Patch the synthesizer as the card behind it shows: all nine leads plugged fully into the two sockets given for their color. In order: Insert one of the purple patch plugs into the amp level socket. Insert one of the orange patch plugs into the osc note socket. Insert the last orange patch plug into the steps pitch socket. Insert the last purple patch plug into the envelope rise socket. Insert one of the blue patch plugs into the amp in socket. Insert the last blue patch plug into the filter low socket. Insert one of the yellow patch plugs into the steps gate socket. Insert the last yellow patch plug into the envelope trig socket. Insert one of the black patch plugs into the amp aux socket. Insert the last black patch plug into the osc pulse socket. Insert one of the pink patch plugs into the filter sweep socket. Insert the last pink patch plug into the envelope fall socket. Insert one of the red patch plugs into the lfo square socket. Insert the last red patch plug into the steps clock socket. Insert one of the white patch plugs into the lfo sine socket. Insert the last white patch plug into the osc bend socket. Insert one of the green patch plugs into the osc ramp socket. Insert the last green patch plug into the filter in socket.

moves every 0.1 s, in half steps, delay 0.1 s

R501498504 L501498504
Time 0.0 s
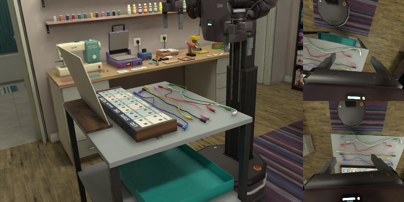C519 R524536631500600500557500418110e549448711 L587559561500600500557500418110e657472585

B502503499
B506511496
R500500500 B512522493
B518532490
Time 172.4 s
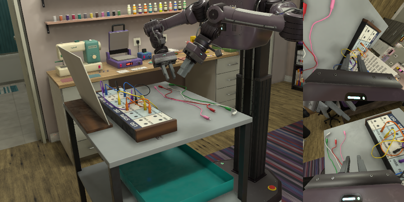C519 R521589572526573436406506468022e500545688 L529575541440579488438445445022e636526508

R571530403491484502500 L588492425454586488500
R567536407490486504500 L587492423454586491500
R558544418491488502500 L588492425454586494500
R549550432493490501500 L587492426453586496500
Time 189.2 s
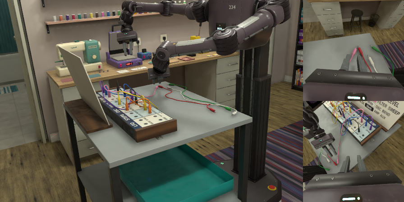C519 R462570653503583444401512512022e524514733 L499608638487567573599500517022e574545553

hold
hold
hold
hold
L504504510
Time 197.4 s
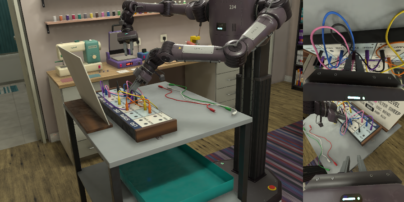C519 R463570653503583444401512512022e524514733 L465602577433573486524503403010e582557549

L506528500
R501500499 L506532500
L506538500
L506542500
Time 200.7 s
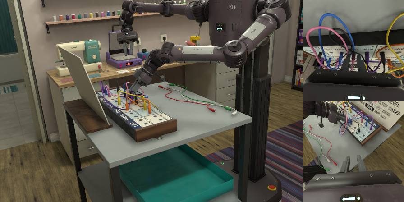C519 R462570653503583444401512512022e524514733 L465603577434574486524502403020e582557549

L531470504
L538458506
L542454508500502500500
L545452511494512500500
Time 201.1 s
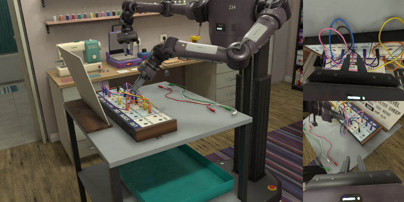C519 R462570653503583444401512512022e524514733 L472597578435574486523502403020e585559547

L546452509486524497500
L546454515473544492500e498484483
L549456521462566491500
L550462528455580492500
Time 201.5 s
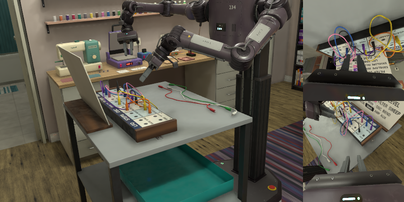C519 R462570653503583444401512512022e524514733 L483585582434575494490483402020e588558542

L551470535451588493500
L548480543451590496500
L546490550450592499500
L543500553452592503500
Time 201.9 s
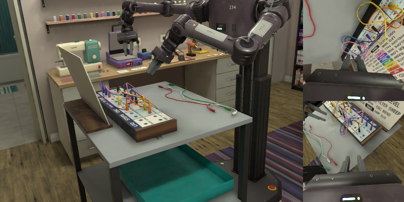C519 R463570653503583444401512512022e524514733 L492581590437577507439456434020e588552537

L537508556454590509500
L533514557455590513500
L533516557455590516500
L533516557455592522500
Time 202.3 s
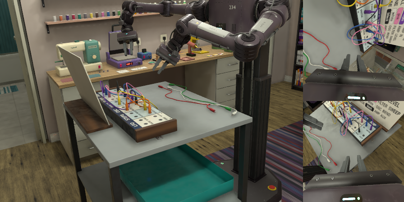C519 R462570653503583444401512512022e524514733 L499583602441578522421439506020e589548533

L530518557458592525500
L530520557459590529500
L530518557462590532500
L529520555463588536500
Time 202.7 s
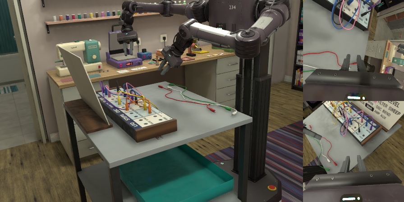C519 R462570653503583444401512512022e524514733 L505588615446576536462440570020e589545532

L524524556464588541500
L523528555467588544500e489480502
L520530555468586545500e484480506
L515534552471580548500
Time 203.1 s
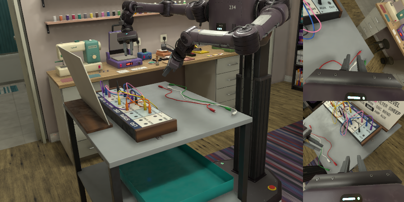C519 R462570653503583444401512512022e524515733 L511595629454572552542466584020e587540532

L510538550474574548500
L506536543480560540500
L501536534487542531500
L497532524492524518500
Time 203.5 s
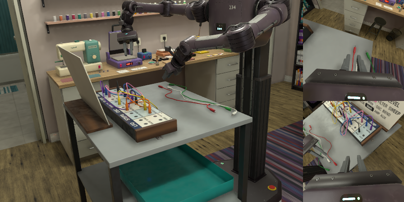C519 R462570653503583444401512512022e524515733 L511603639459567561581497558020e583540536

L498524515
L498514510500502503500
L501508504
L503502500500500500500
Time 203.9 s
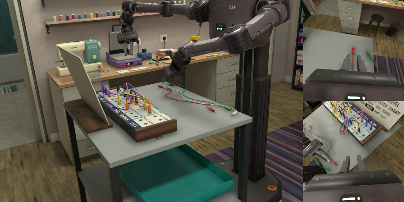C519 R462570653503583444401512512022e524515733 L510608642459567562584501555020e581542539

hold
L501498499
hold
hold
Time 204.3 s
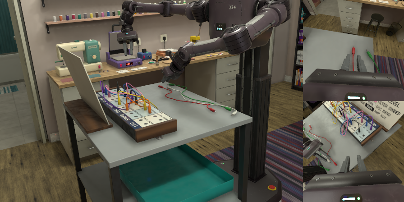C519 R462570653503583444401512512022e524515733 L510608641459567562584500555020e581542539

L497502508
L491508519
L486518529
L483528532500498500500
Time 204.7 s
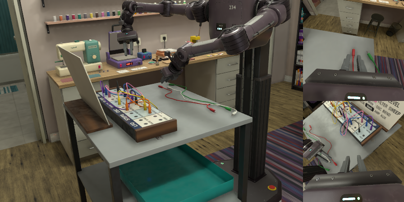C519 R462570653503583444401512512022e524515733 L508609644459567562584500555020e580542541

L485532528
L489530521
L495520513
L500512506
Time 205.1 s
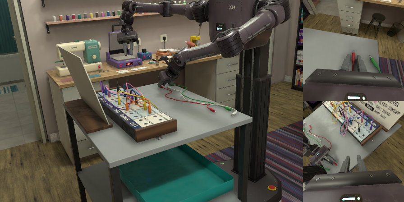C519 R462570653503583444401512512022e524515733 L505616650459567562583500555020e577546548

hold
hold
hold
L501498499500498500480
hold
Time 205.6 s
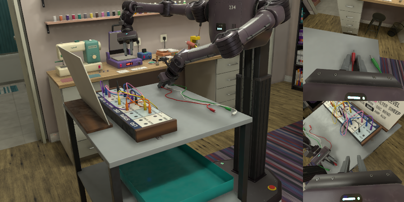C519 R462570653503583444401512512022e524515733 L504617650458567561583500556020e577547550

hold
hold
hold
hold
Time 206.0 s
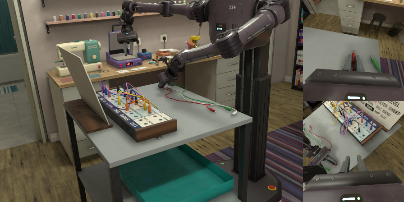C519 R462570653503583444401512512022e524515733 L504617650458567561583500556011e577547550

hold
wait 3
L504490496
L508478490501498499500
L515454481505490493500
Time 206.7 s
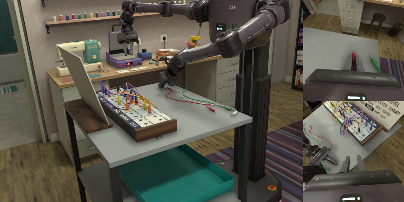C519 R462570653503583444401512512022e524515733 L504616650458567561583500556010e577547549

L521432470506476483500
L525416456513454469500
L528410442520434457500
L526414428526422452500
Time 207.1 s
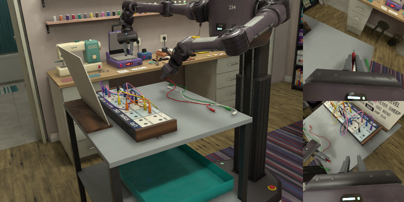C519 R462570653503583444401512512022e524515733 L509601642455570556563481575010e580544541

L522424415528416450500
L519440402529412455500
L514456393530410459500
L511472387533408462500
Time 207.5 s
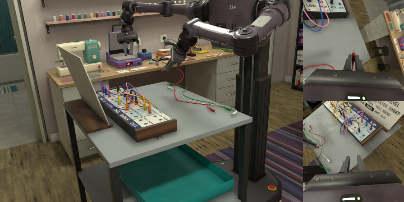C519 R462570653503583444401512512022e524515733 L513584619448576539487448585010e590543530

L508484384534406466500
L507492383537406472500
L506496381538406476500e546488464
L506498381538406479500e543470461
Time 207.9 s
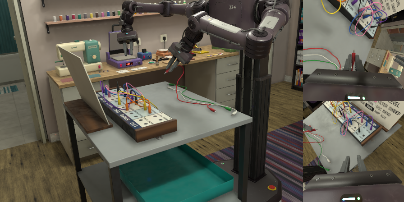C519 R462570653503583444401512512022e524514733 L514582593444580522428440536010e600543523

L506496381538404485500e543466464
L504496383540404491500e545476470
L504496383541404495500
L504496383541404498500
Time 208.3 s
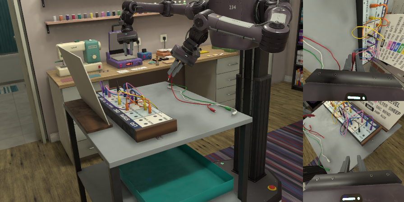C519 R462570653503583444401512512022e524514733 L515581571441581506422445470010e608538517

L501496383541406503500
L494496384541406509500
L486496386542406513500
L471496391542408516500
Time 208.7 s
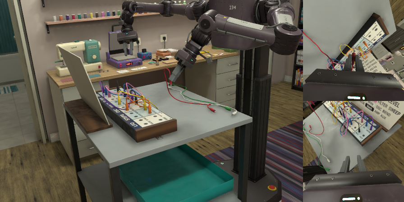C519 R463570653503583444401512512022e524515733 L513581541440579486478467408010e618540514

L454498399540412520500
L438510414534422523500
L430524432527436521500
L448550455516458515500
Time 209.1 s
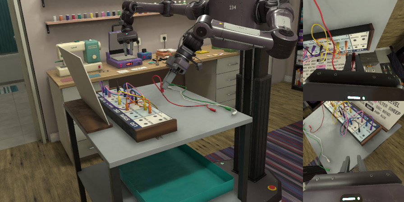C519 R462570653503583444401512512022e524515733 L502582523441576472533491406010e615543516

L473568476508480509500
L492564491503492506500
L500548500
L503530503500502500500
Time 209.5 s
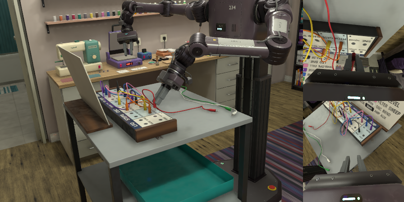C519 R462570653503583444401512512022e524515733 L496596518441574468548499412010e612549519

L503516503
L501506501
L501502501
hold
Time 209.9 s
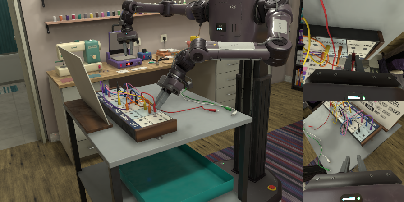C519 R462570653503583444401512512022e524515733 L496599518441575468547499412010e613551520

hold
hold
L501502501500500503500
L501506501
L503510503
